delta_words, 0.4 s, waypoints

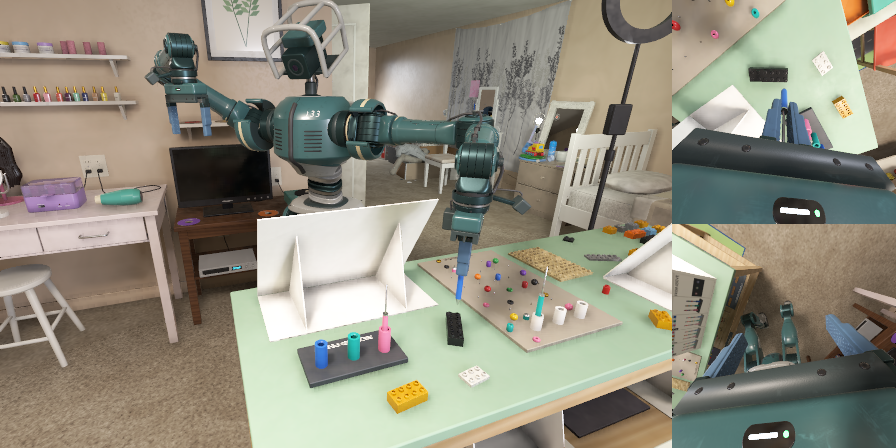R -399 101 1021, 0 100 0, -89 0 46, 110. L 246 324 631, 0 100 0, -43 0 -90, 10. Base. Camera 504, 0 35 94, 100 1 0

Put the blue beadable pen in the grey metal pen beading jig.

R right 0 L right 0 close 10 B529468503
